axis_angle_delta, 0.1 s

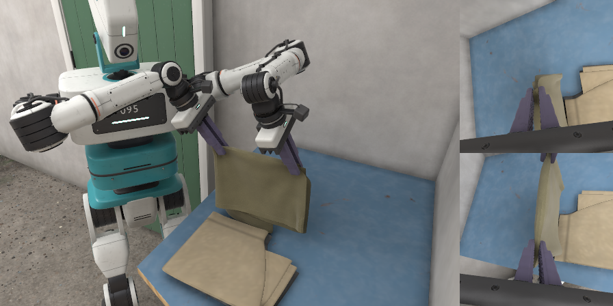R 277 223 1065, 9 52 -85, 59 -71 -37, 9. L 441 361 1064, 0 46 -89, 60 -71 -37, 11. Base. Camera 1061 -83 1533, -80 34 -50, 38 92 1

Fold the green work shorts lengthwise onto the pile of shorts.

right position: -0.7 0.9 0.0; rotation: 0.00 -0.01 1.00 2.0; gripper: 0.7
left position: -1.1 1.3 0.0; rotation: 0.01 -0.02 1.00 2.0; gripper: 0.8
base: 0.0 0.0 -1.4
